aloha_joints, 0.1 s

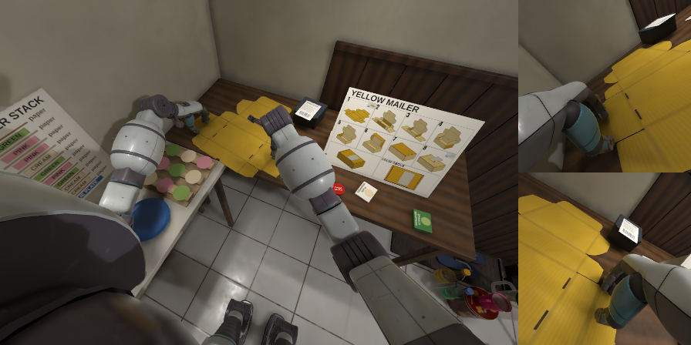R joints 42 -1 -46 84 -2 -95 63, 663 130 827, -16 6 -98, 93 -32 -17, 40, tips 21 28 153, 30 89 155, 6 88 154. L joints 21 31 11 84 50 -59 -30, 696 522 826, 17 -3 -98, -96 22 -18, 40, tips 21 -28 153, 30 -88 154, 6 -88 154. Torso joints 554. Base. Camera 112 23 1521, 51 18 -84, 34 -94 0
[0.368, 0.534, 0.194, 1.461, 0.864, -1.022, -0.532, 0.34, 0.021, -0.028, 0.153, 0.030, -0.088, 0.154, 0.006, -0.088, 0.154, 0.731, -0.009, -0.808, 1.470, -0.033, -1.651, 1.096, 0.34, 0.021, 0.028, 0.153, 0.030, 0.089, 0.155, 0.006, 0.088, 0.154, 0.554, 0.000, 0.000, 0.000]

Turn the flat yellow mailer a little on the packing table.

[0.376, 0.537, 0.192, 1.443, 0.891, -1.021, -0.559, 0.33, 0.021, -0.029, 0.153, 0.030, -0.088, 0.154, 0.006, -0.088, 0.154, 0.730, -0.012, -0.808, 1.471, -0.037, -1.664, 1.101, 0.33, 0.021, 0.028, 0.153, 0.030, 0.087, 0.155, 0.006, 0.089, 0.155, 0.554, 0.000, 0.000, 0.000]
